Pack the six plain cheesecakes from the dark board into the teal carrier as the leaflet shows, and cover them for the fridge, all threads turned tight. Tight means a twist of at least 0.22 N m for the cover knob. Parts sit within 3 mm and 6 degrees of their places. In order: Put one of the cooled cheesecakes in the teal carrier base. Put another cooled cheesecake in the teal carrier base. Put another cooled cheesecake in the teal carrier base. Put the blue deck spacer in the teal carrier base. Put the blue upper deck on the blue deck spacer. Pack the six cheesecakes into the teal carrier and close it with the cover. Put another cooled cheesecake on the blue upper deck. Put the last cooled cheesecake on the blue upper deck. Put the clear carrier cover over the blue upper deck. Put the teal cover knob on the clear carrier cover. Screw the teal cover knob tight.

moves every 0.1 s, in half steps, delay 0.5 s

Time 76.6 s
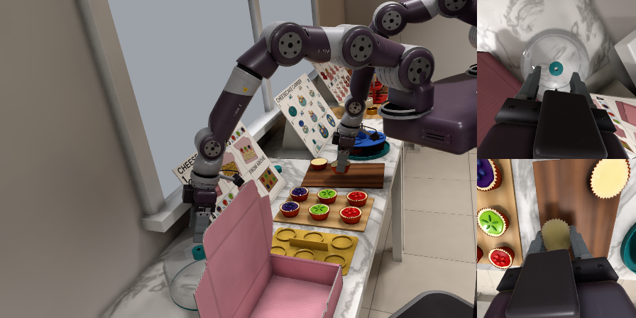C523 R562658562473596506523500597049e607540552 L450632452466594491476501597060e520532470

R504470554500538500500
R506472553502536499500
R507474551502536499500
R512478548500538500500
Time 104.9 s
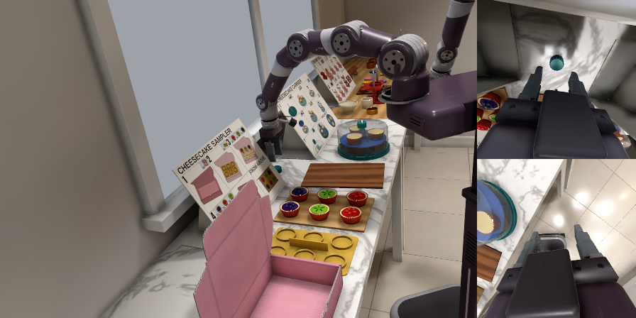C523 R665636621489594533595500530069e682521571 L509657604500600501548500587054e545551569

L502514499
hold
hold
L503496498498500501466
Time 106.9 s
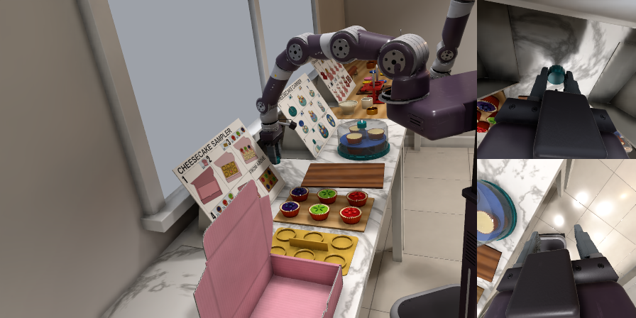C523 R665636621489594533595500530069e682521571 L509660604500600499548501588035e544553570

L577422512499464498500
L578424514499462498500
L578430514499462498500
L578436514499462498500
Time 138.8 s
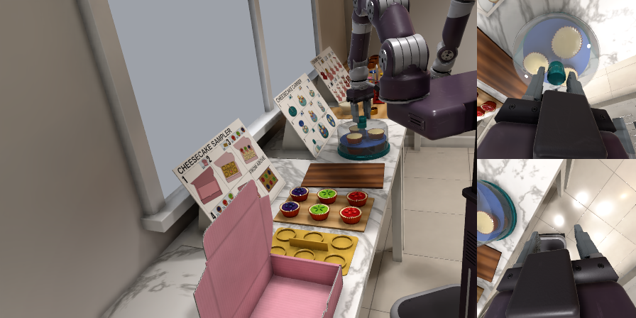C523 R665636621489594533595500530069e682521571 L601639623500600500590500544046e601526581

hold
L499498498500508500500
L499498498500544500500
L499498498502584499500
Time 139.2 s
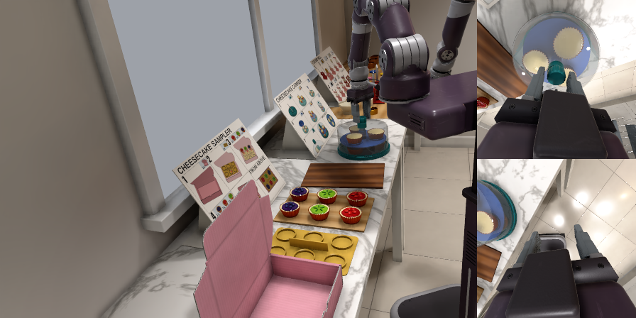C523 R665636621489594533595500530069e682521571 L601639623500600500588500547035e601526581

L500498500502600499500
L500498500502602499500
L500498500502604499500
L500498500501604497500
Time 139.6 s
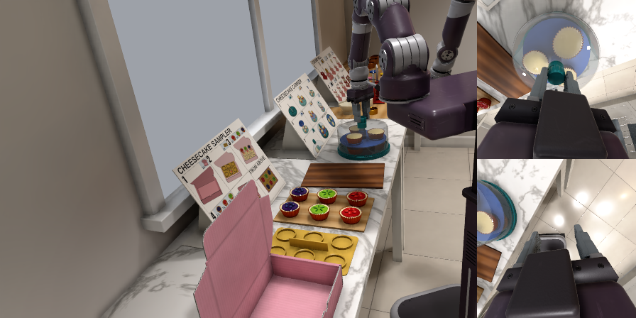C523 R665636621489594533595500530069e682521571 L601639623500600500591500541035e601526581

L502498499501602497500
L502498499501602497500
L502498499501604497500
L501498497499602498500
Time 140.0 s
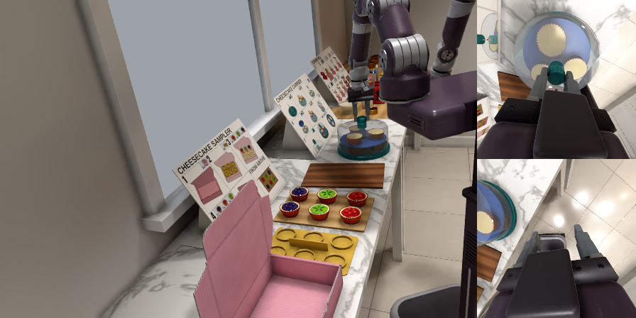C523 R665636621489594533595500530069e682521571 L601639623499600500594500467035e601527581

L501498497499588498500
L501500497499574498500
L501500497499570498500
L501500497499570498500
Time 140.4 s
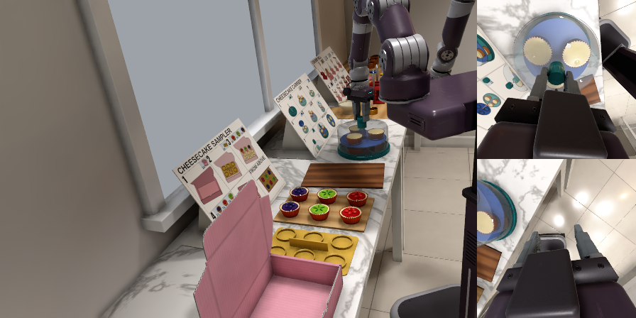C523 R665636621489594533595500530069e682521571 L601639623499600500543500410035e601527581

L501502497499568498500
L501502497499564498500
L501502497500542500500
L499502498500516500500
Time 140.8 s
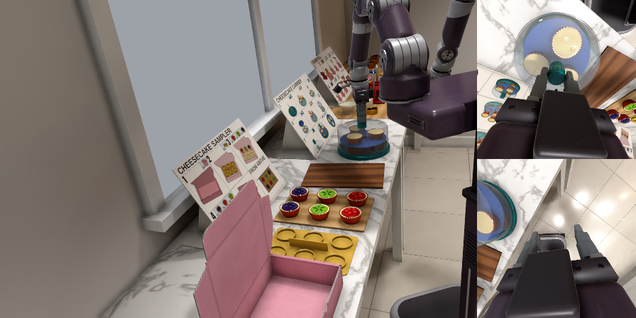C523 R665636621489594533595500530069e682521571 L601639623500600500480500402035e601527581

hold
hold
L499502498500504500521
hold
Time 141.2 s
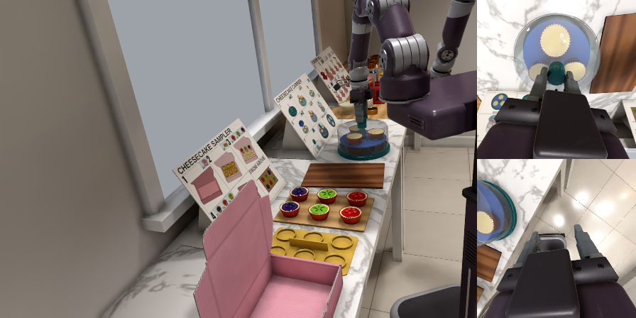C523 R665636621489594533595500530069e682521571 L601640623500600500438500421035e601527581

hold
hold
L501492497
L501478497
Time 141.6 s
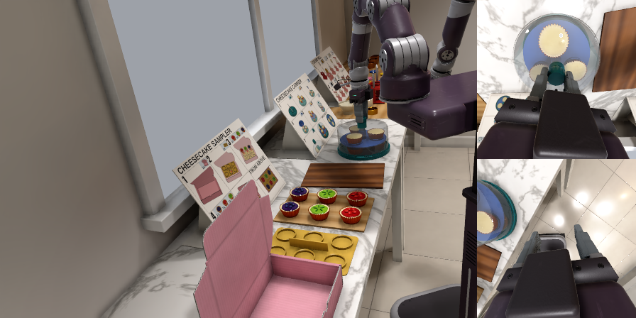C523 R665636621489594533595500530069e682521571 L601640623500600500436500423035e601527582

L501462497
L500442493
L502426487
L501424478
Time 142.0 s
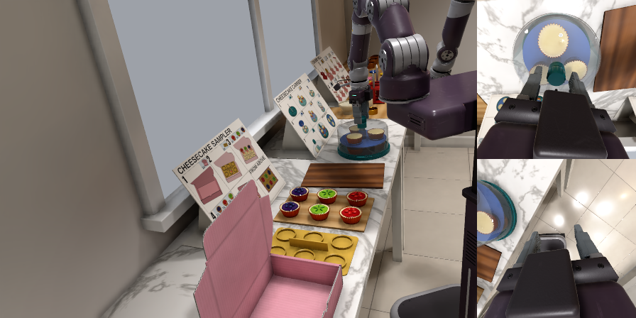C523 R665636621489594533595500530069e682521571 L601640623500600499435500424056e601527582

L500428472
L499444475
L501460483
L501480490
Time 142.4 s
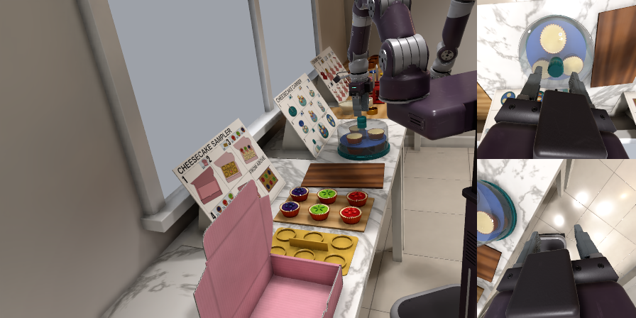C523 R665636621489594533595500530069e682521571 L601630622500600500435500424056e601521578

hold
hold
hold
hold
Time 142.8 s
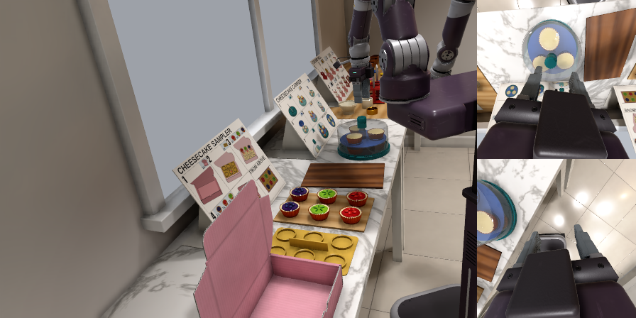C523 R665636620489594533595500530069e682521571 L601616617500600500435500424056e601510570

hold
hold
hold
hold
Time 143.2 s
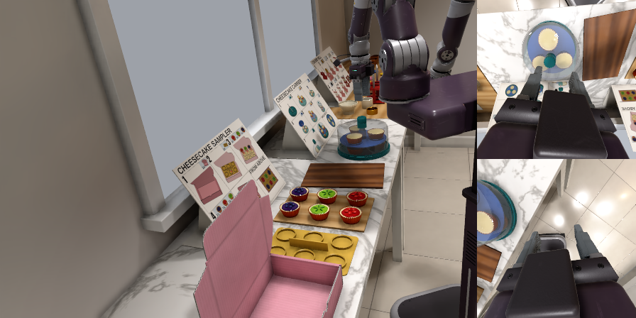C523 R665636621489594533595500530069e682521571 L601615617500600500435500424056e601508568

hold
hold
hold
hold
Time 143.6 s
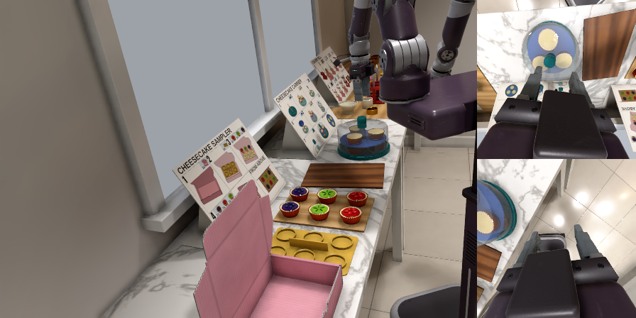C523 R665636621489594533595500530069e682521571 L601615617500600500435500424056e601508569

hold
hold
hold
hold
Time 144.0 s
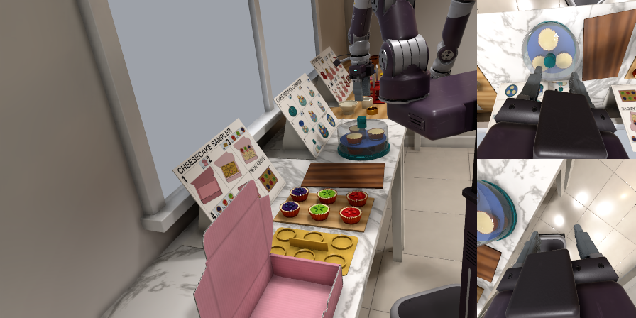C523 R665636621489594533595500530069e682521571 L601615617500600499435500424056e601508569

done
